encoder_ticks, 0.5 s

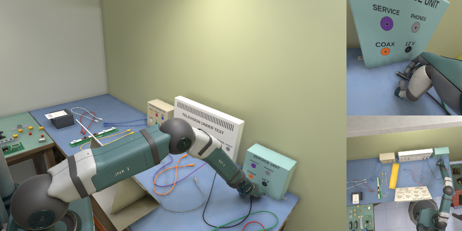R joints -3 68 70 -2 39, 801 74 -4, 20 39 -90, 89 -46 0, 12, tips 18 28 106, 17 66 107, 6 44 74. Torso joints 623. Base. Camera 157 -439 720, 39 81 -43, 91 -41 5
2012,2826,2843,2022,2493,12,18,28,106,17,66,107,6,44,74,623,0,0,2048

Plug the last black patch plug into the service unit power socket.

2010,2821,2853,2016,2495,3,18,32,106,18,57,107,6,44,74,623,0,0,2048
